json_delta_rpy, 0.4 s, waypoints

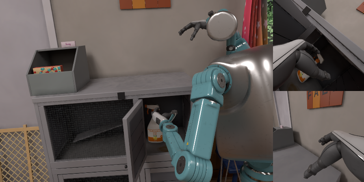R 499 -194 1196, 48 58 -66, 88 -34 34, 96, tips 15 -12 123, 21 106 124, 4 106 125. L 452 97 813, 26 -97 2, -96 -26 -7, 73, tips 15 -4 126, 21 -93 126, 4 -92 125. Camera -240 949 1218, 71 -66 -25, -70 -71 -8

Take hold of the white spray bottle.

{"right": {"position": {"x": 0.4, "y": 0.0, "z": -0.2}}, "left": {"position": {"x": 77.8, "y": -48.6, "z": -55.7}, "rotation": {"roll": 3.5, "pitch": 3.7, "yaw": 15.8}, "grip": 0.83, "thumb": {"thumb_x": -0.1, "thumb_y": 4.5, "thumb_z": -1.2}, "index": {"index_x": 0.0, "index_y": -1.8, "index_z": -1.2}, "middle": {"middle_x": 0.0, "middle_y": -2.1, "middle_z": 0.0}}}
